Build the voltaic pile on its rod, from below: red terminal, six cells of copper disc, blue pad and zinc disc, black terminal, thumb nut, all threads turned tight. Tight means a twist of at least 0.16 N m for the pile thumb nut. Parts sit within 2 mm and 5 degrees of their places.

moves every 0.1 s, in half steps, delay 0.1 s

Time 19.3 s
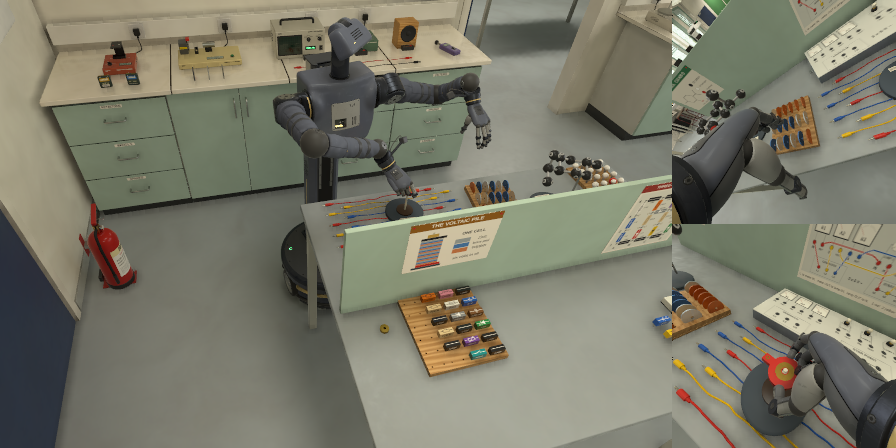C545 R579782585538590521549500413028t517517607i516576608m507545565r490542558l479541552e488708554 L645754639500600500457500590096t515512623i521394624m504394625r487393622l472396602e623752725

R499524498
R499538498
R500544500
R500548500
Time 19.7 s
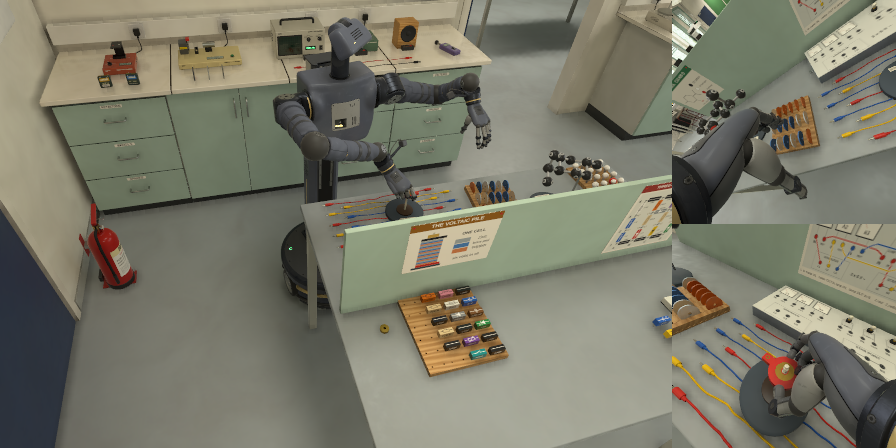C545 R579787585537590521550500413028t517517607i516576608m507545565r490542558l479541552e488711554 L645754639500600500457500590096t515512623i521394624m504394625r487393622l472396602e623752725

R498550501
R498550501
R500548500e502546499 Le500502500
R500542500e495554498
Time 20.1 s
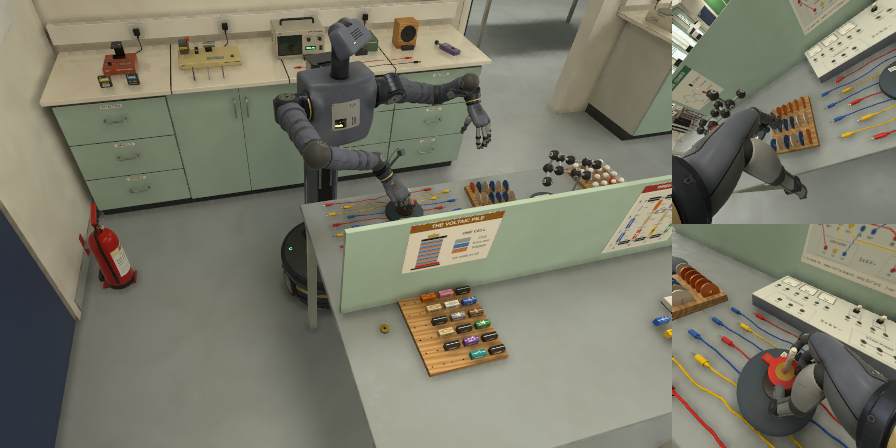C545 R579797585538590521550500413028t517517607i516576608m507545565r490542558l479541552e490720554 L645754639500600500457500590096t515512623i521394624m504394625r487393622l472396602e623752725

R499534498t499503499i500497499e496544500
R499520498t500501500i500499500e495522498
R498510501t500499500i500501500
Rt500498501i500502500
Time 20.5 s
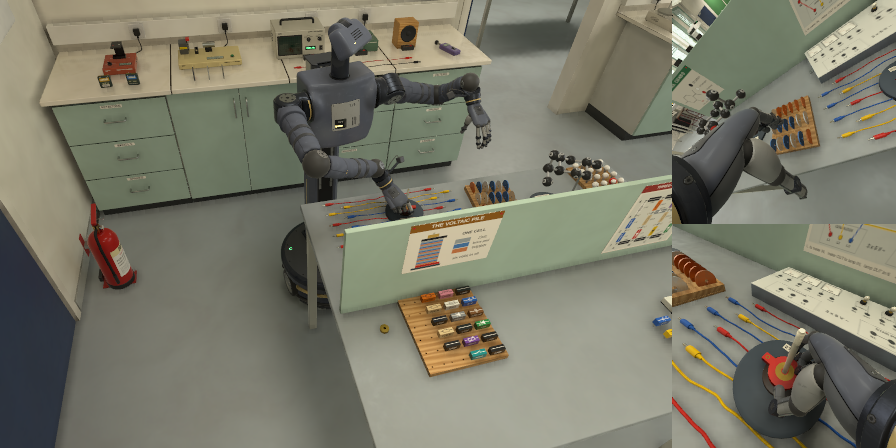C545 R579805585538590522549500413028t517517607i516576608m507545565r490542558l479541552e489728554 L645754639500600500457500590096t515512623i521394624m504394625r487393622l472396602e623752724

Rt499496502i499503502
Rt499495504i499504504
Rt498492509i500505508m500499504r500498503l500499503
Rt497492509i500505509m500499507r500499505
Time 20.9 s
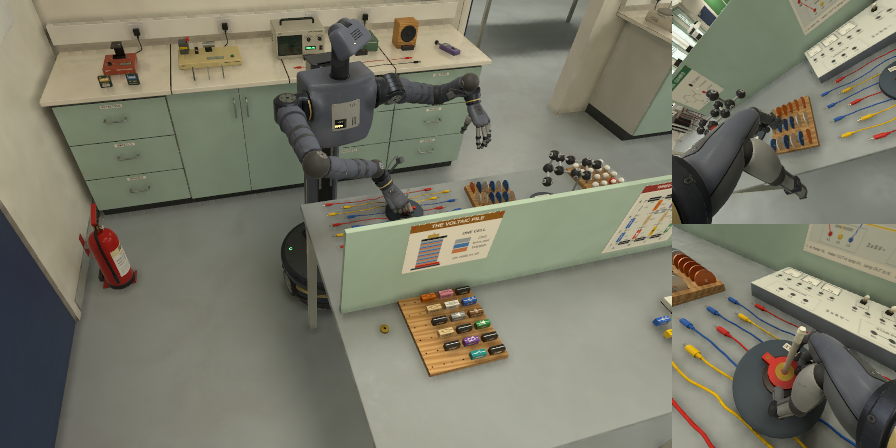C545 R579805585538590521549500413032t517514609i516579609m507545565r490542558l479541552e489728554 L645754639500600500457500590096t515512623i521394624m504394625r487393622l472396602e623752724

Rt495492507i499507508m500499507
R499510503i500504503m500500505r500500504l500500502
R500500504t494492502i500501500m500500503r500500502
R501480506t494491501i500499498r500500502l500500502
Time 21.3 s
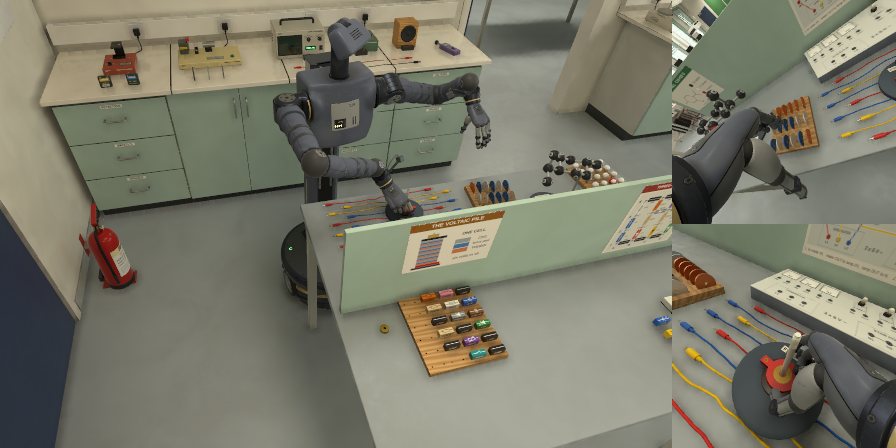C545 R579803584538590522549500413037t517513616i515586619m507543572r490541563l478540555e489727553 L645754639500600500457500590096t515512623i521394624m504394625r487393622l472396602e623752724

R500444504r500500502
R500410500t502501499i500499499l500500502
R497394499t503503499
R497390499500498500500t503504499r500499501e484414504
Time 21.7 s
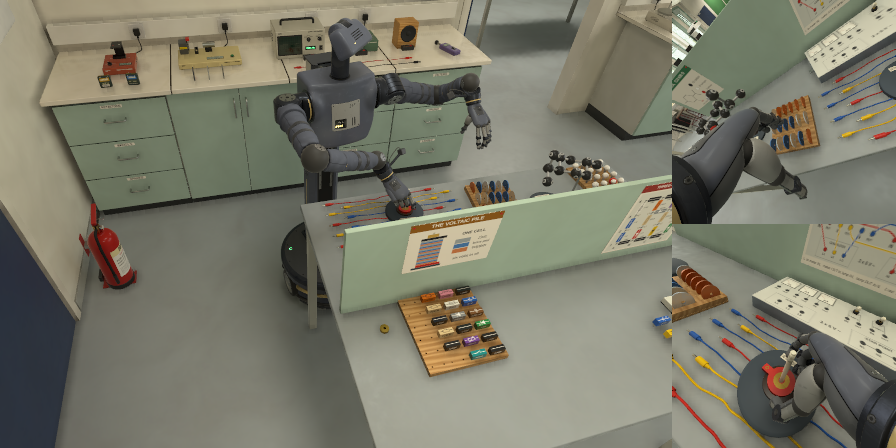C545 R579792585538590521549500413044t512505617i515585617m507543574r490541565l478540557e488720553 L645754639500600500457500590096t515512623i521394624m504394625r487393622l472396602e623752724

R492392498501494502500m500500501l501500501e470414503
R481396495500488504500e454420503
R459406489500482504500e429430501
R437416482500480504500l500499501
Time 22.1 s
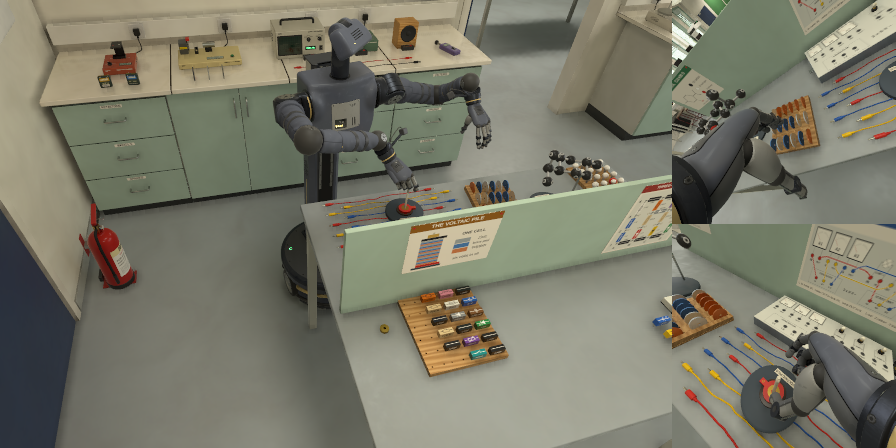C545 R577770584535591523553501415040t515509616i515585617m507543574r490540566l479540559e481702553 L646754639500600500457500590096t515512623i521394624m504394625r487393622l472396602e623752725

R421426478499482507500
R416432476499484507500
R414438477498484505500
R414442477497484506500
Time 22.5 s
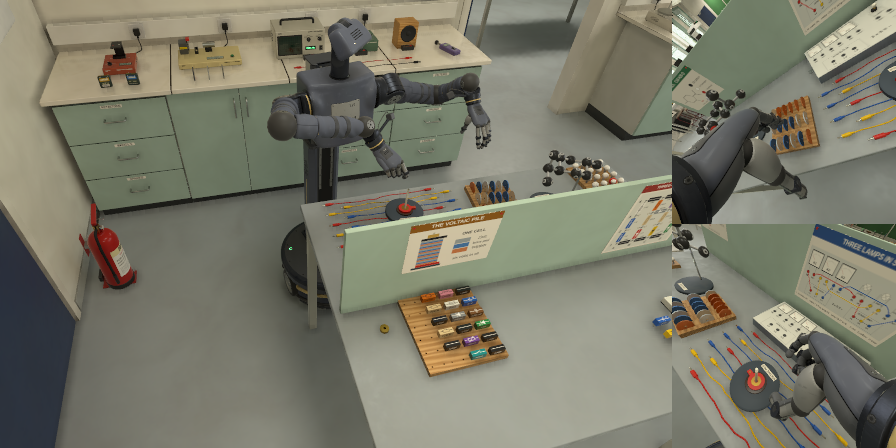C545 R561753580529592526563502423040t515509616i515585617m507543574r490540566l478539560e460691554 L645754639500600500457500590096t515512623i521394624m504394625r487393622l472396602e623752725

R411444477497486506500e388486526
R409444478494488506500e389494531
R408446479494488506500e393506535
R405450478492486507500e399518536
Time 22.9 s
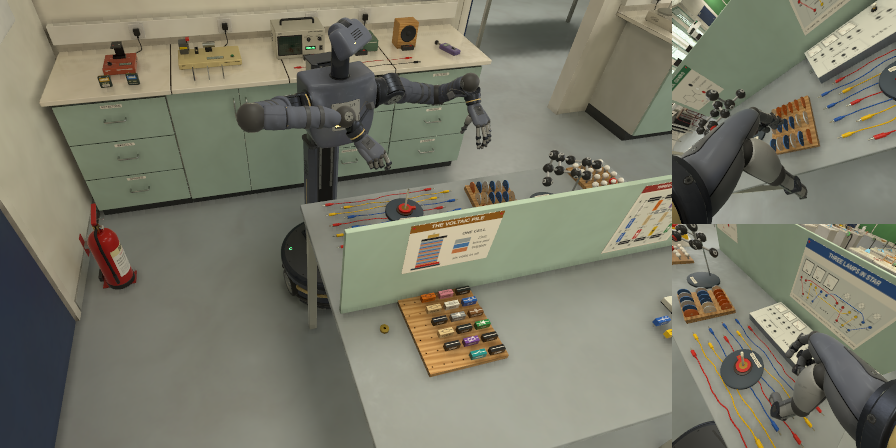C545 R542741576523594526571502429040t515509616i515585617m507543574r490540566l478539560e435688559 L645754639500600500457500590096t515512623i521394624m504394625r487393622l472396602e623752725

R405454478492486507500e403524541
R403456479491488508500
R401458480489488509500
R401460482489488509500
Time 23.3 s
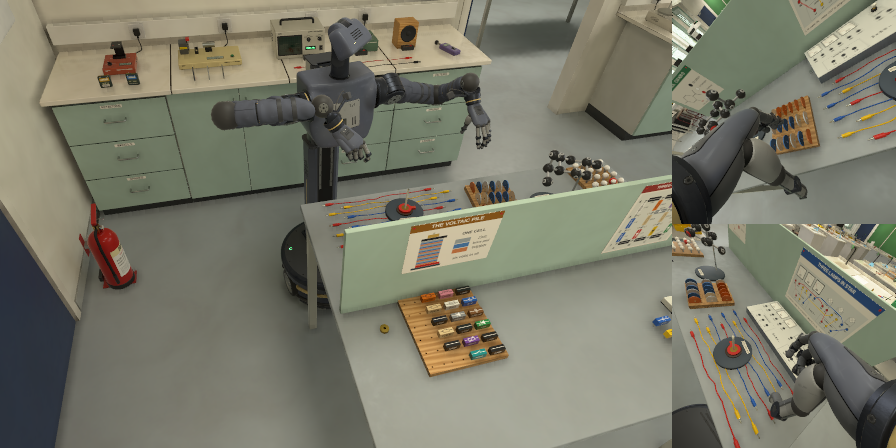C545 R522730571517596521577500436040t515509616i515585617m507543574r490540566l478539560e414693568 L645754639500600500457500590096t515512623i521394624m504394625r487393622l472396602e623752725

R402468484487486510500
R405476487486486512500
R426488491488488511500
R451496495492492507500
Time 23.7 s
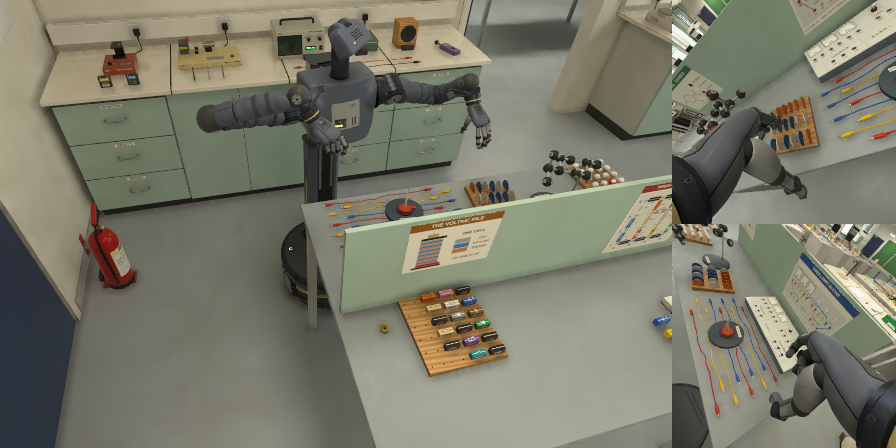C545 R501723568510599513583499444040t515509616i515585617m507543574r490540566l478539560e399702577 L645754639500600500457500590096t515512623i521394624m504394625r487393622l472396602e623752725

R476502498496496505500
hold
hold
hold
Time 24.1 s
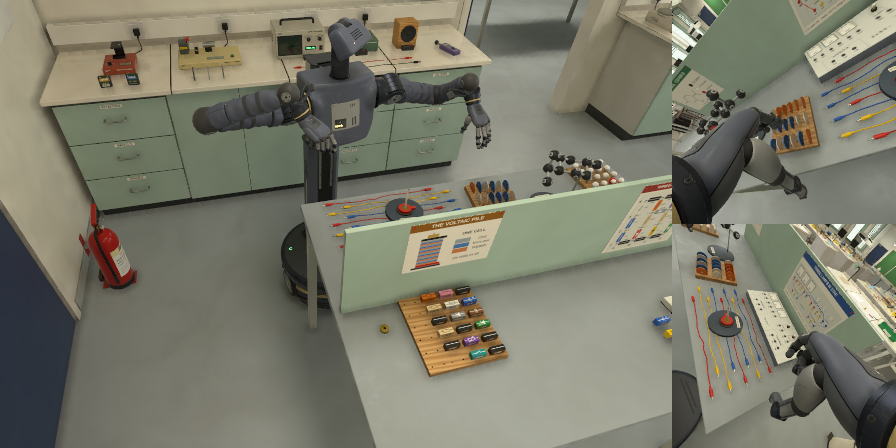C545 R494723567506599509585499448040t515509616i515585617m507543574r490540566l478539560e396706580 L645754639500600500457500590096t515512623i521394624m504394625r487393622l472396602e623752725

B500500505
B501500519
L501500502 B502500538
R504500500 B502500553
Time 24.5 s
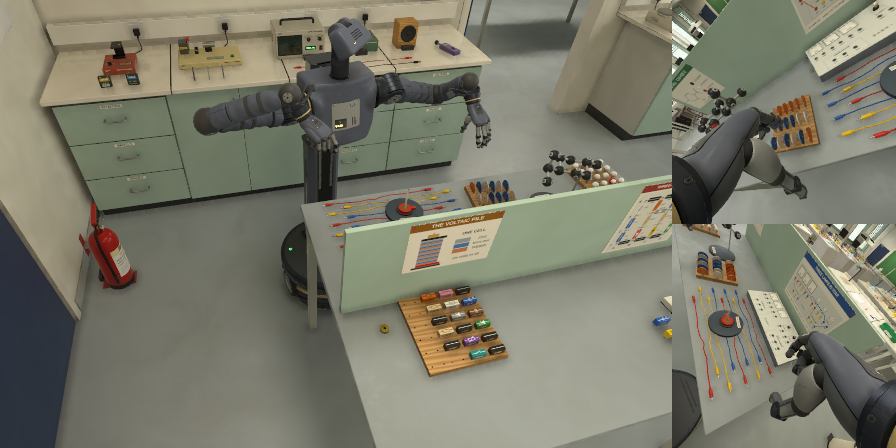C545 R496723567506599510586500449040t515509616i515585617m507543574r490540566l478539560e398706578 L646754642500600500455500589096t515512623i521394624m504394625r487393622l472396602e622752727

L504502503 B502500559
B502500557
B502500547
B502500531
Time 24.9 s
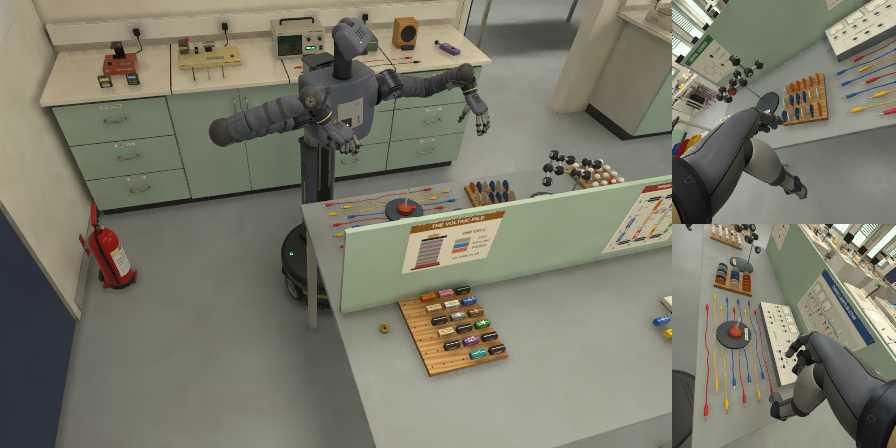C545 R514723566504599510593500464040t515509616i515585617m507543574r490540566l478539560e415706561 L649754665500600500441500581096t515512623i521394624m504394625r487393622l472396602e612752745

hold
R496500497 L498498497 B501500502
L498498497 B502500502
B503500505
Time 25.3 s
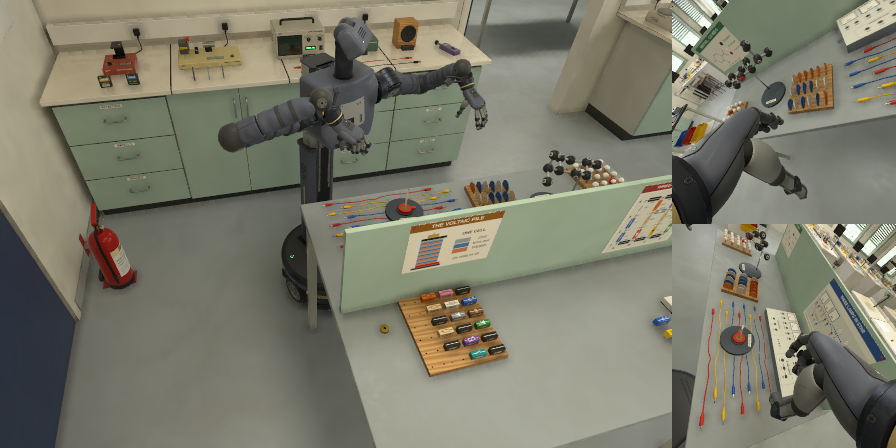C545 R520723567503599511595500469040t515509616i515585617m507543574r490540566l478539560e422706556 L650754673500600500437500577096t515512623i521394624m504394625r487393622l472396602e608752750

B505500508
B506500510
B508500512
B508500513
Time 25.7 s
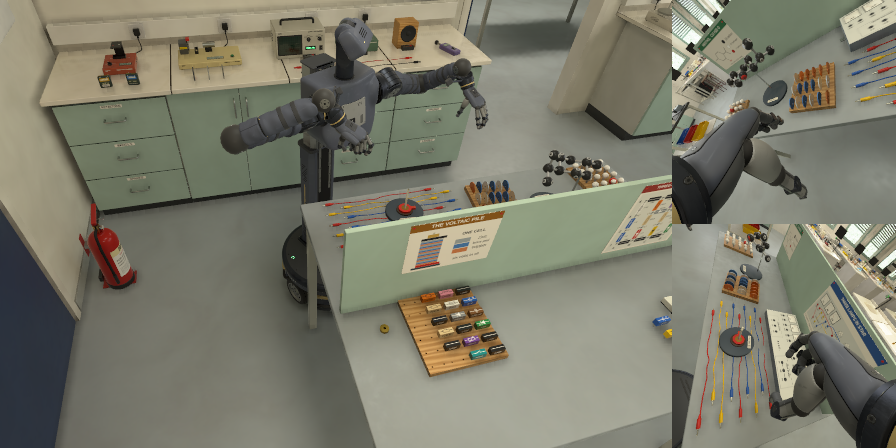C545 R523723566503599511596500471040t515509616i515585617m507543574r490540566l478539560e425706553 L651754674500600500435500576096t515512623i521394624m504394625r487393622l472396602e607752751

B509500515
B510500516
B511500517
B510500517
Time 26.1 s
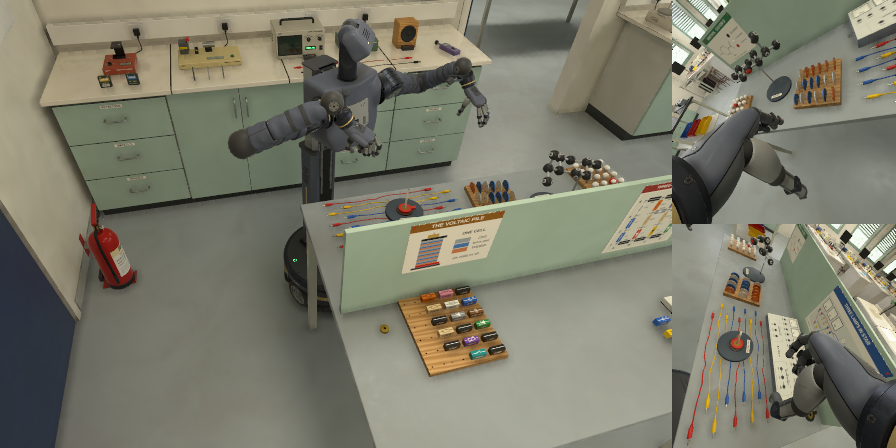C545 R530723563503599511597500475040t515509616i515585617m507543574r490540566l478539560e433706547 L653754678500600500432500573096t515512623i521394624m504394625r487393622l472396602e606752752

B510500517
B511500517
B511500516
B510500516
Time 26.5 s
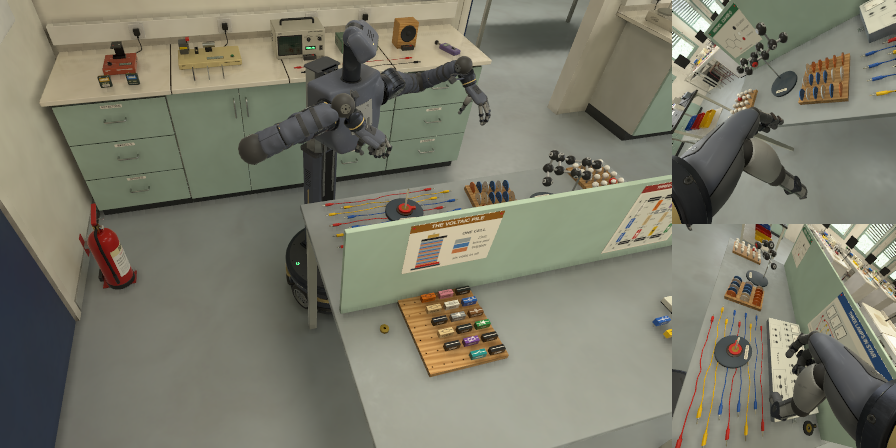C545 R538723562502599511598500480040t515509616i515585617m507543574r490540566l478539560e442706540 L655754682500600500428500570096t515512623i521394624m504394625r487393622l472396602e605752754

B509500515
B508500513
B507500511
B506500509
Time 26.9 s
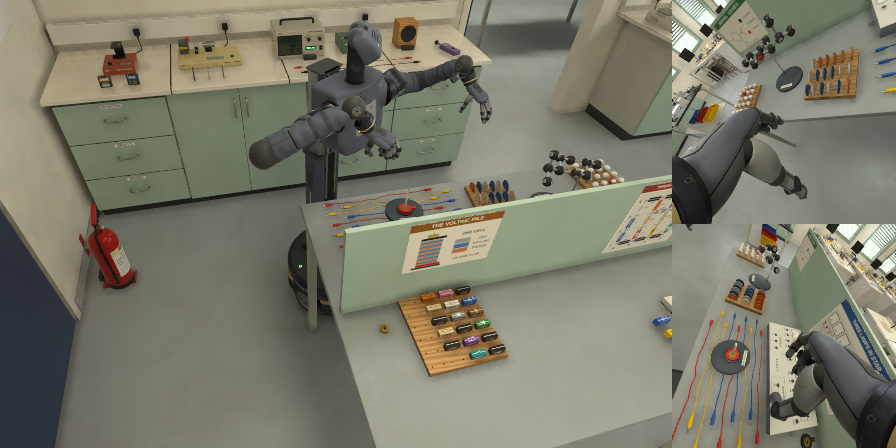C545 R546723560502599511599500484040t515509616i515585617m507543574r490540566l478539560e450706534 L657754685500600500425500567096t515512623i521394624m504394625r487393622l472396602e604752755

L500500500 B505500508
B503500506
hold
hold
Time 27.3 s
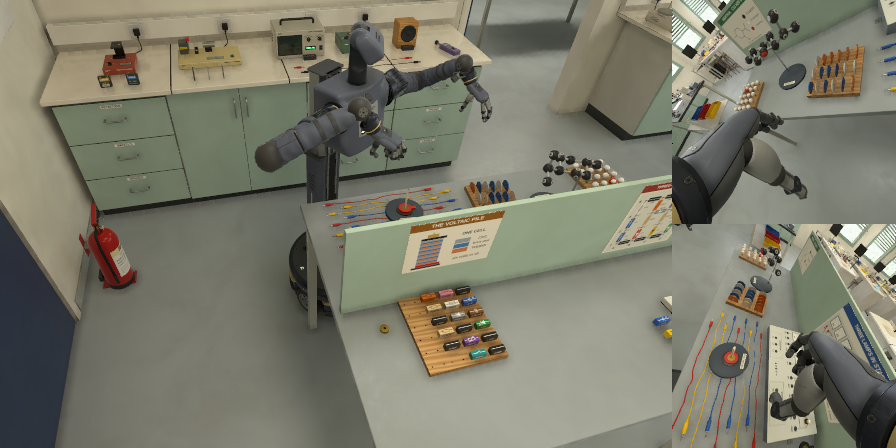C545 R550723559502599511599500487040t515509616i515585617m507543574r490540566l478539560e455706531 L658754687500600500424500565096t515512623i521394624m504394625r487393622l472396602e603752756

hold
hold
hold
hold
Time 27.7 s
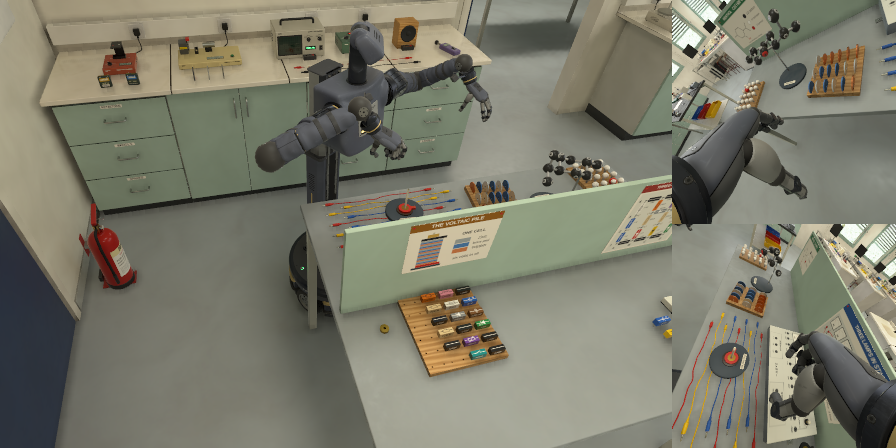C545 R550723560502599511599500487040t515509616i515585617m507543574r490540566l478539560e455706531 L658754688500600500424500565096t515512623i521394624m504394625r487393622l472396602e603752756

hold
hold
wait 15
Lm500503500
Li498500500m500520498r500513502l500503502
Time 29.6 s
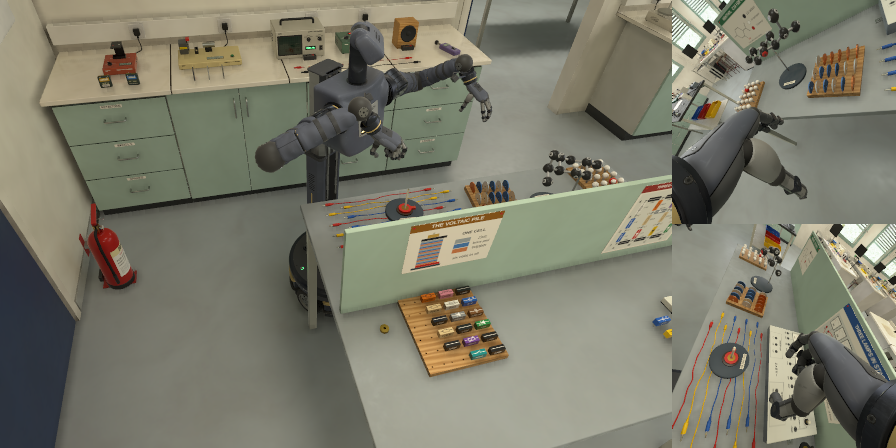C545 R550723559502599511599500487040t515509616i515585617m507543574r490540566l478539560e455706531 L658754687500600500424500565096t515512623i521394624m504394625r487393622l472396602e603752756

Li496500500m500547483r501546492l502524507
Li495500500m502556459r502561468l506556494
Lm502540454r502551450l507562465
Li498500500m502517466r501521456l504539454
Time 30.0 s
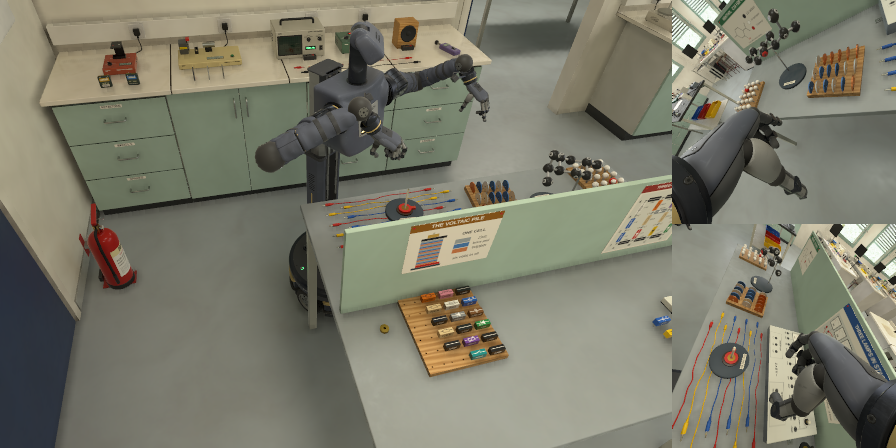C545 R550723559502599511599500487040t515509616i515585617m507543574r490540566l478539560e455706531 L658754687500600500424500565075t515512623i517395624m505449598r488448603l476437606e603752756

Lr501505475l502511463
Ll501500487
Lt500499500i499502500m500500499r501501495l501499495
L503500498496500497500t500490501i499510501
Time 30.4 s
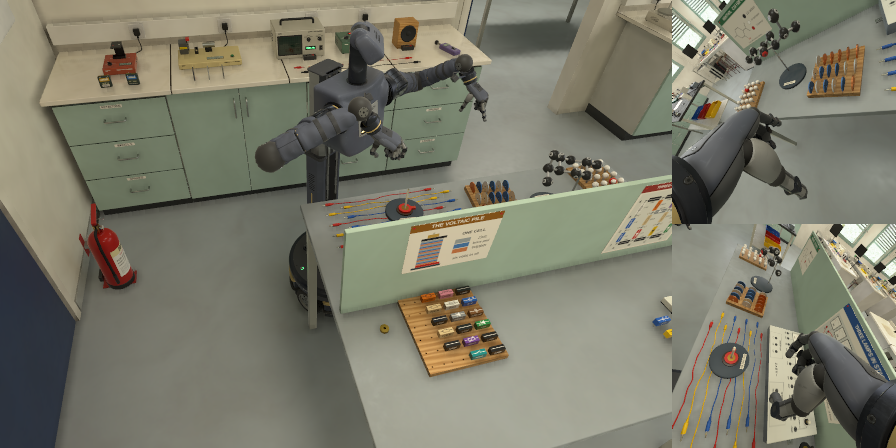C545 R550723559502599511599500487040t515509616i515585617m507543574r490540566l478539560e455706531 L658754687500600500424500565071t515512623i516395624m506457575r490460568l479462562e603752756

L510498497491502496500t500488501i500511501r500500498l500499498
L516496488483504494500t500485501i500515501
L523494476471506489500t500487500i500513500
L525494458466506485500t500493501i500507501m500500499
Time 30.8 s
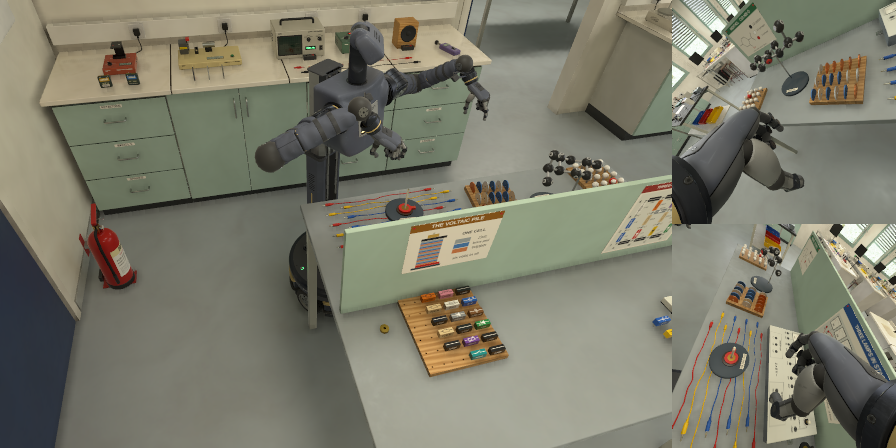C545 R550723560502599511599500487040t515509616i515585617m507543574r490540566l478539560e455706531 L661753685504599491425509566050t515498624i515410625m506457575r490460566l479461560e602755756

L525494442467506482500t500498500i500501500m500500499
L520496422469506478500t500495500i500505500
L515496404472504475500t501480498i502520498m500500498r500499498l500500498
L508496392478502473500t500501500i500500499m500500499r500500499l500500499
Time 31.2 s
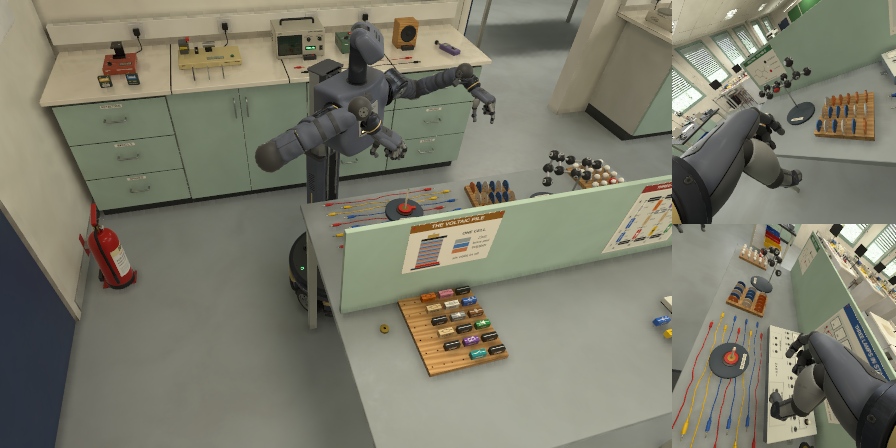C545 R550723560502599511599500487040t515509616i515585617m507543574r490540566l478539560e455706531 L666752670516593467431534564039t515491625i515417625m506457574r490460566l479461560e600761753

L503496388484502475500t500501500i500497500m500500501r500500501l501500500
L498500386491504475500t499508500i499490500l500500501
L495502386497504474500r500500501e568452478
L494504396501502477500i500499500e572442473
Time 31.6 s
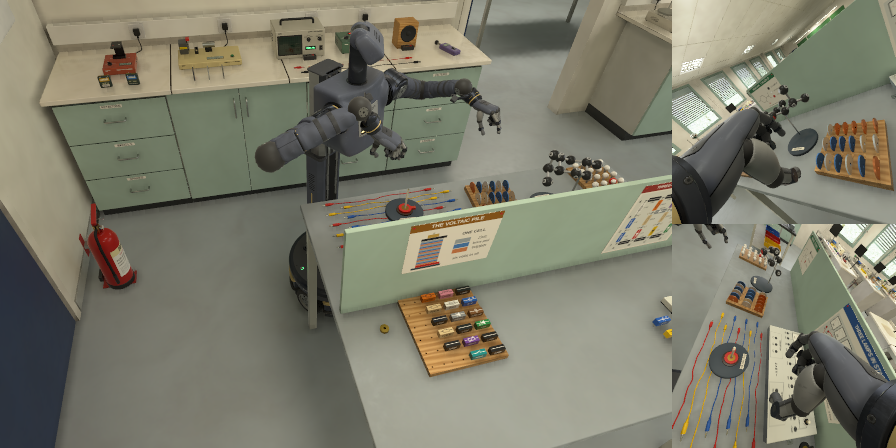C545 R550723560502599511599500487040t515509616i515585617m507543574r490540566l478539560e455706531 L667751646531585459441552562037t515489624i515418625m506457574r490460566l479461559e608759749

L493506410505502481500e566474454
L494506421508502482500e550536426
L493510410512504480500e544580390
L489514394518508479500e545578367
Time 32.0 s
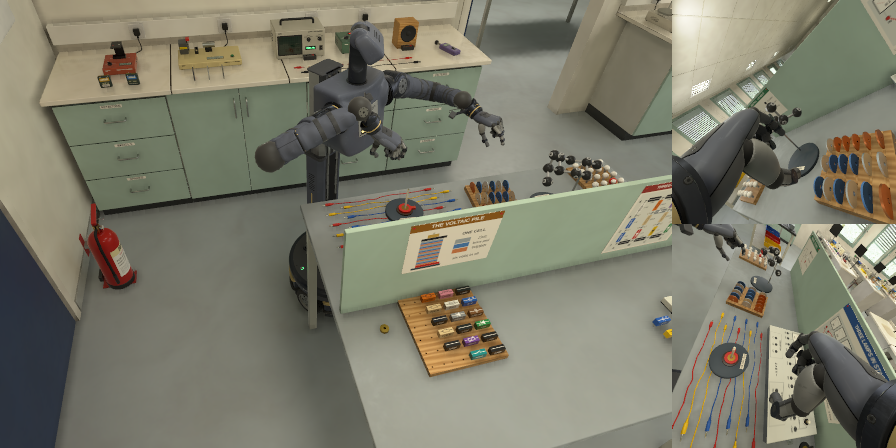C545 R550723560502599511599500487040t515509616i515585617m507543574r490540566l478539560e455706531 L667753628543582462450557565038t515490624i515417625m506457574r490460566l478461560e622755739

L485518387526510476500e541552365
L483522392530510476500e535528375
L482526407531510478500
L483528418531510482500
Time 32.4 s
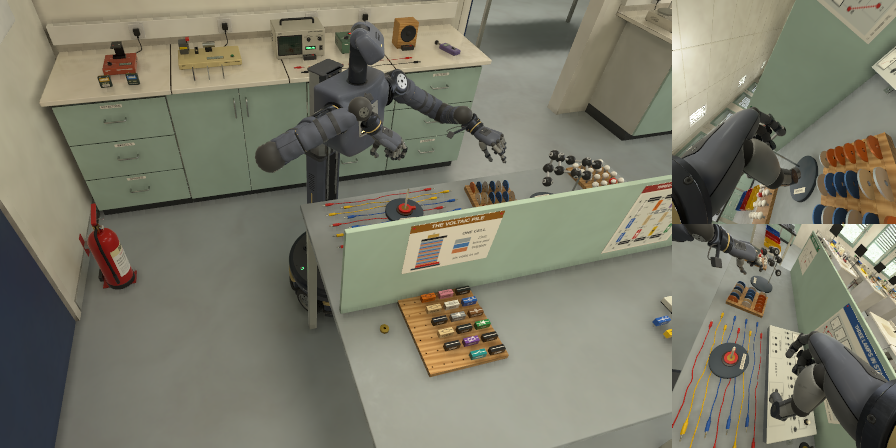C545 R550723559502599511599500487040t515509616i515585617m507543574r490540566l478539560e455706531 L664757605554580475464550579038t515490624i515417625m506457574r490460566l478461560e631767711

L486530430532510484500
L486534439535510485500
L486538446534510488500
L488540454534512488500
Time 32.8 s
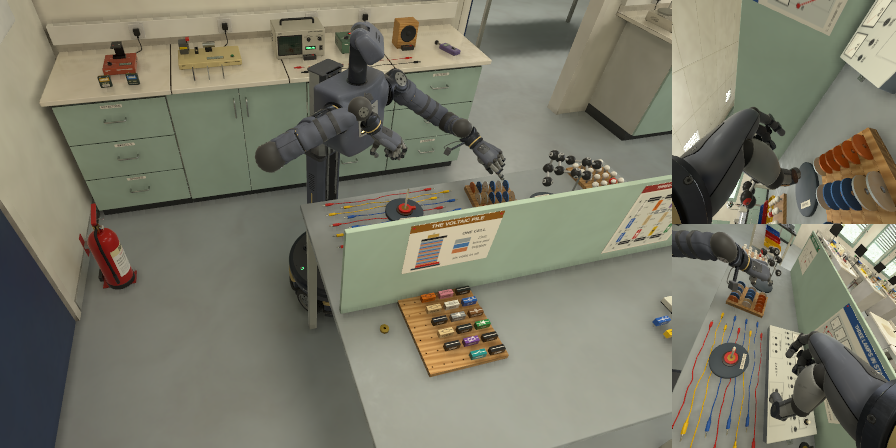C545 R550723559502599511599500487040t515509616i515585617m507543574r490540566l478539560e455706531 L661764591562578491475531592038t515490624i515417625m506457574r490460566l478461560e634768691

L488542463535512489500
L489544472536512491500
L489554481531510494500
L493562488523508496500
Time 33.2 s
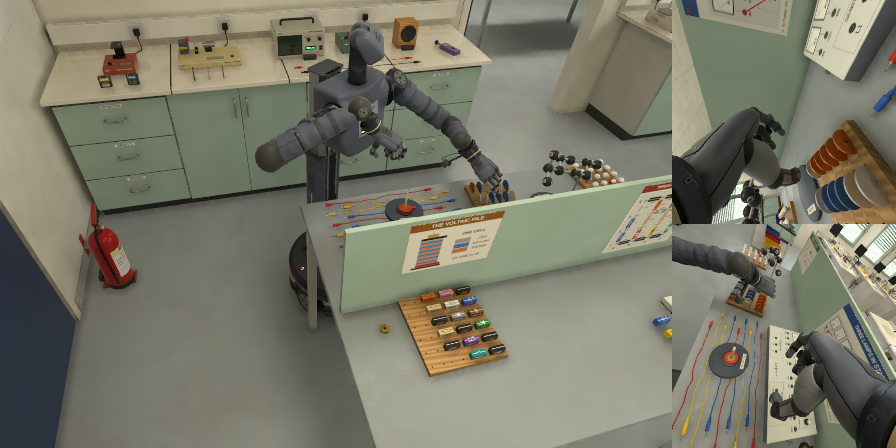C545 R550723559502599511599500487040t515509616i515585617m507543574r490540566l478539560e455706531 L659773584568573505485508599038t515490624i515417625m506457574r490460566l478461560e635766680

L497568495512504498500
L497570499
L498562501
L501546502
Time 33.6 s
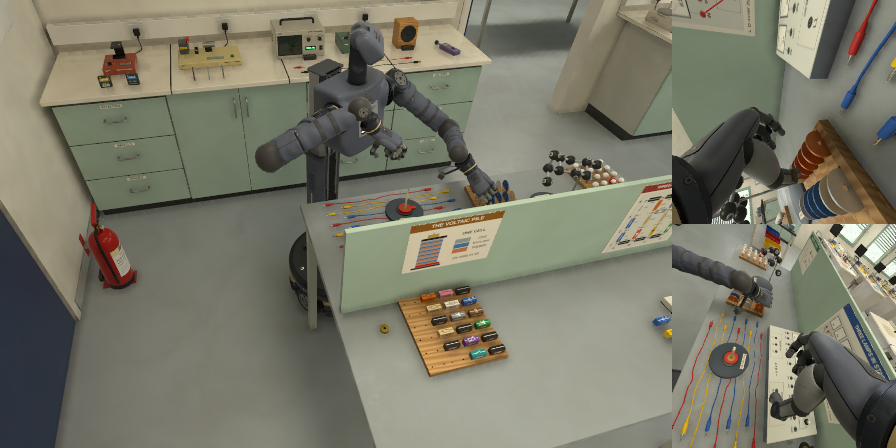C545 R550723559502599511599500487040t515509616i515585617m507543574r490540566l478539560e455706531 L658788583569572509487500599038t515490624i515417625m506457574r490460566l478461560e632769679

L500526500
hold
hold
hold
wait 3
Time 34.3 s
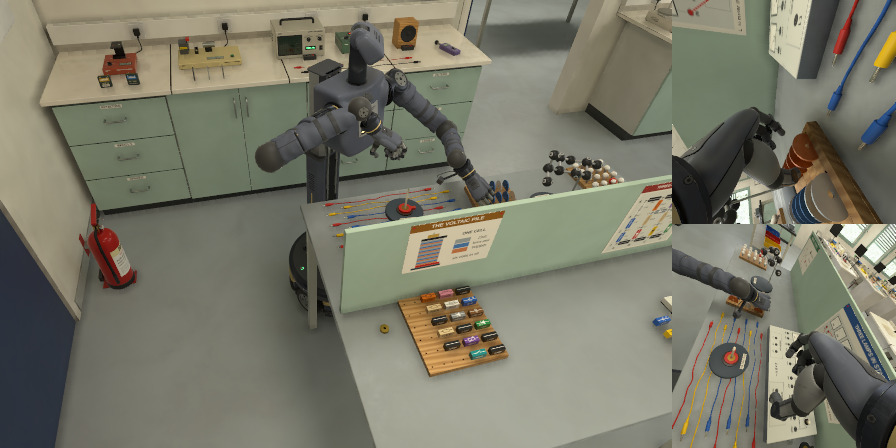C545 R550723559502599511599500487040t515509616i515585617m507543574r490540566l478539560e455706531 L658792583569572509487500599038t515490624i515417625m506457574r490460566l478461560e631772680

L498508501
L497516502
L496526500
L496532500e496506505
L497530502
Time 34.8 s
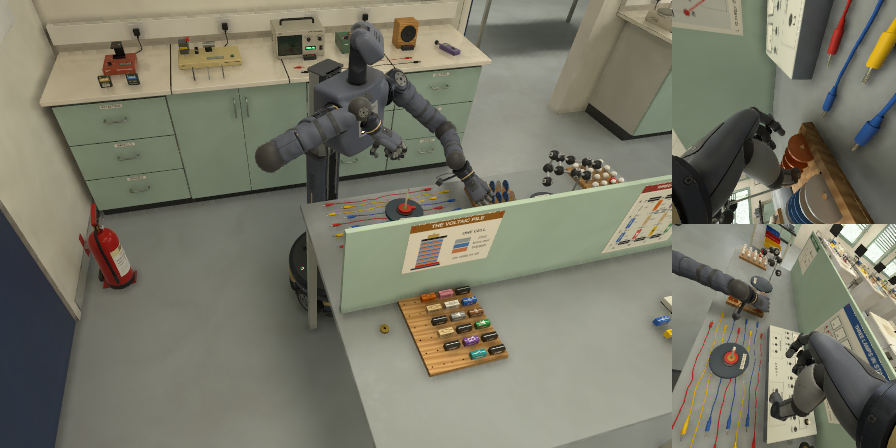C545 R550723559502599511599500487040t515509616i515585617m507543574r490540566l478539560e455706531 L658795583569572509487500599038t515490624i515417625m506457574r490460566l478461560e630773681

L498522501t500495500i500505500
L500514500t500494500
L500508500i500505500
L500504500t500496500i500505500
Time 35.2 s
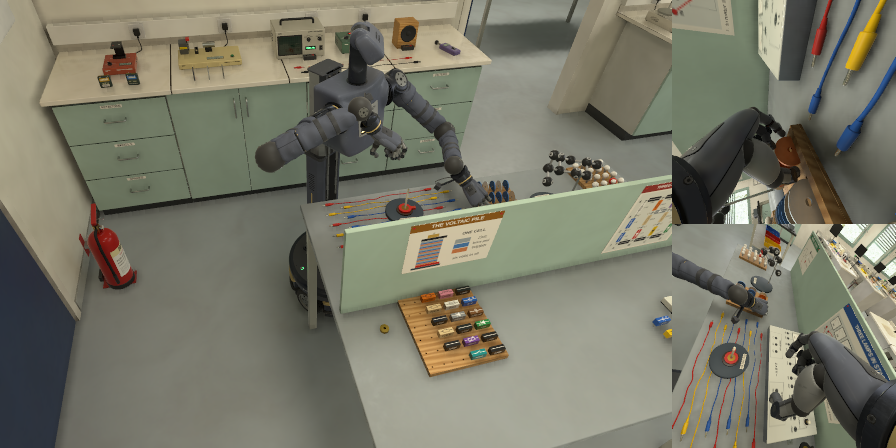C545 R550723559502599511599500487040t515509616i515585617m507543574r490540566l478539560e455706531 L658801583569572509487500599033t515486624i515420625m506457574r490460566l478461560e629774681

Lt501501500i499500500
Lt501497500i500504500m500500499r500500499l501500499
Lt501493499i500506499m500500497r500500497l501500497
hold
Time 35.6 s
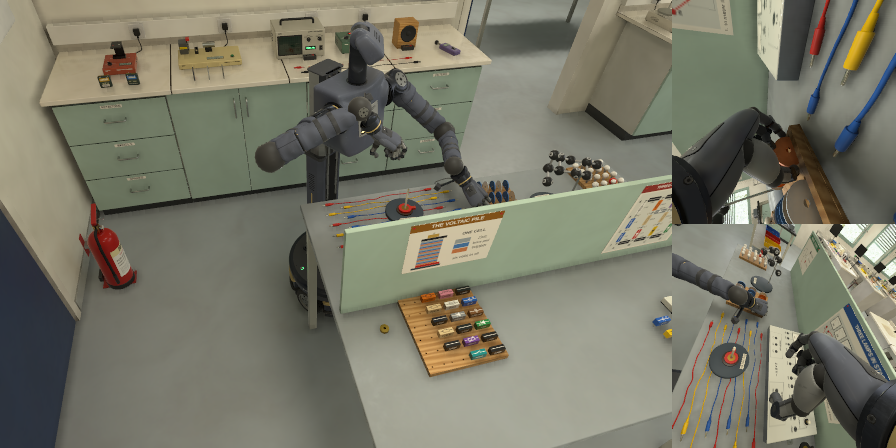C545 R550723559502599511599500487040t515509616i515585617m507543574r490540566l478539560e455706531 L657801583569572509487500599031t515485624i515422625m506457574r490460566l478461560e629774681

Lt500492499i501507499m500500497r500500497
L500498500m500500497r500500497l501500497
L500492500i501507500m500500497
L500482500m500500497r500500497
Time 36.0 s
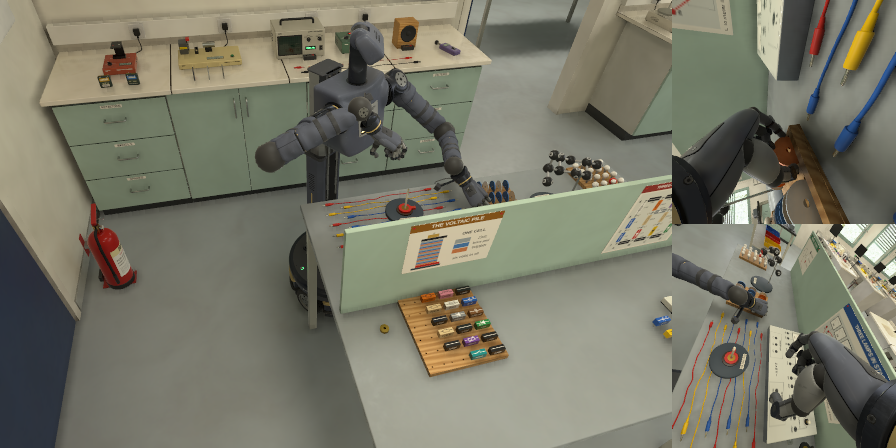C545 R550723559502599511599500487040t515509616i515585617m507543574r490540566l478539560e455706531 L657801583569572509487500599029t515484624i515423625m506457570r490460562l479461556e629774681

L501472502m500500497l500499498
L501462502
L500440500501500502500t500493500i501508499m500500497r500499498
L496418497501498506500
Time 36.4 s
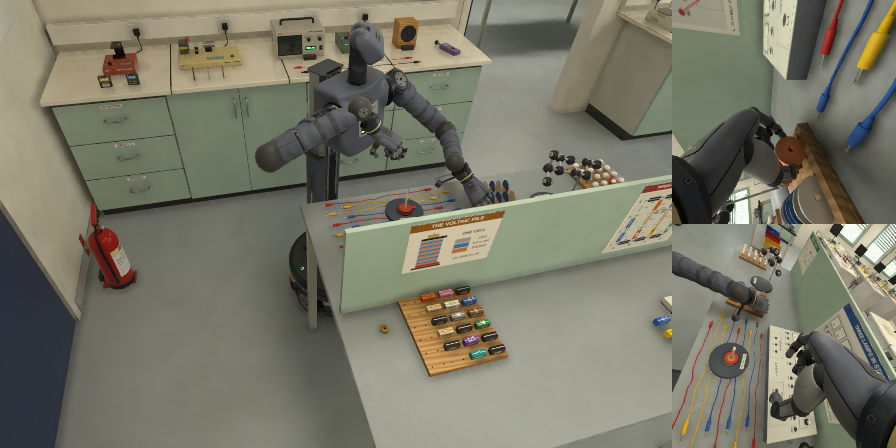C545 R550723559502599511599500487040t515509616i515585617m507543574r490540566l478539560e455706531 L658796583569572509487500599028t515483624i515424626m506456567r490460559l479460553e630772681

L485406497498494517500m500499498l500499499
L471410498498490529500
L461424499499490535500t500492499i500507499r499499499
L454438500498494538500
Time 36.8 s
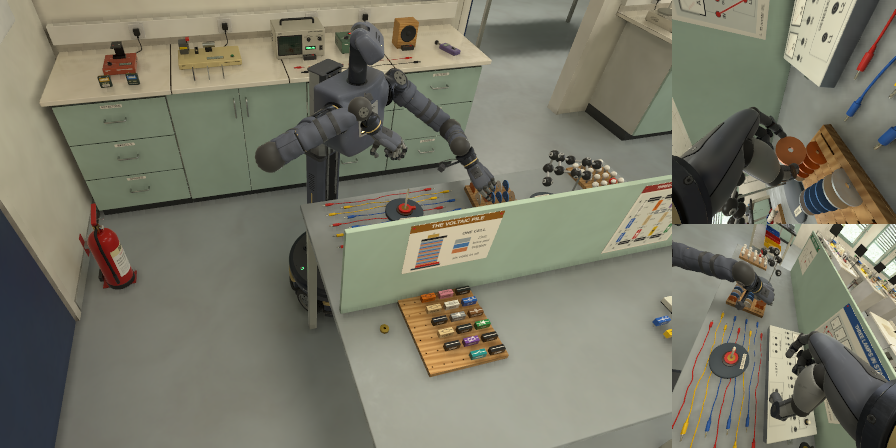C545 R550723559502599511599500487040t515509616i515585617m507543574r490540566l478539560e455706531 L654778583560579511483499599028t515483625i516424625m506456564r491459558l479459552e633766675

L450452501497498539500
L445460501495500540500
L442468503495504540500e496496481
L442474503495506540500
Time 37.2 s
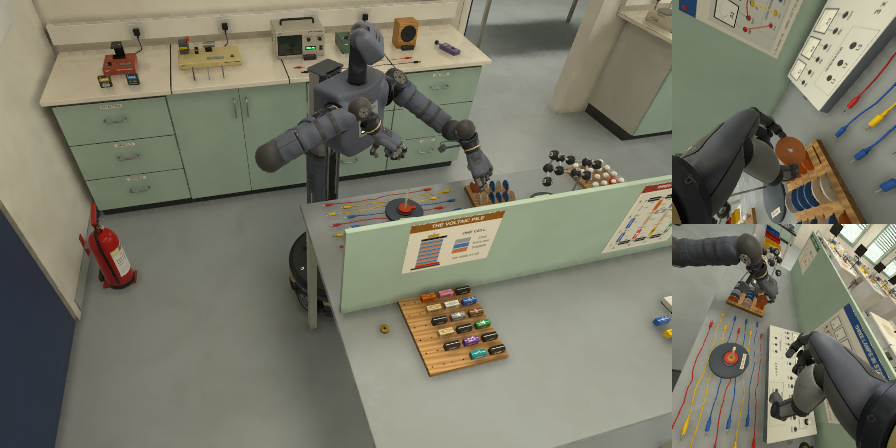C545 R550723559502599511599500487040t515509616i515585617m507543574r490540566l478539560e455706531 L643768583535593510482497598028t515483625i515424625m506456564r490459558l478459552e633764668

L441480501496506537500
L439486502496508537500
L439490502497508539500
L439494502497508539500e491512496
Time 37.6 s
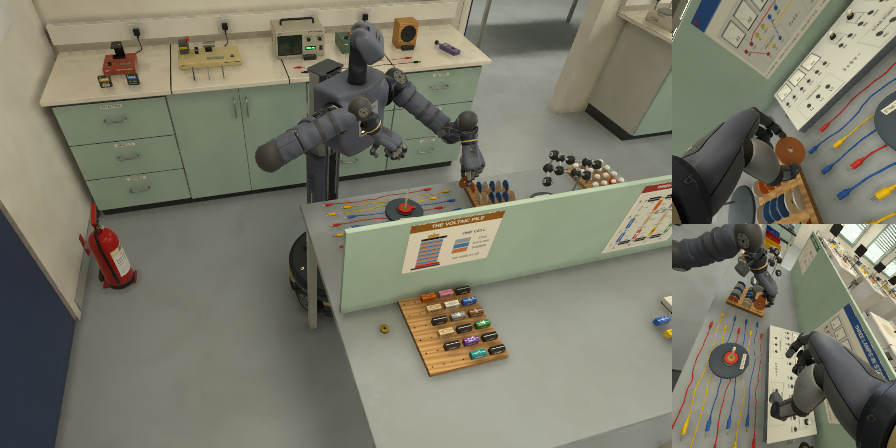C545 R550723559502599511599500487040t515509616i515585617m507543574r490540566l478539560e455706531 L629763583508600505488496599028t515483625i515424625m506456564r490459558l478459552e631765665

L439496502497510539500e498506505
L439500502497510539500e490514503
L439504502498508538500
L439508502499506539500
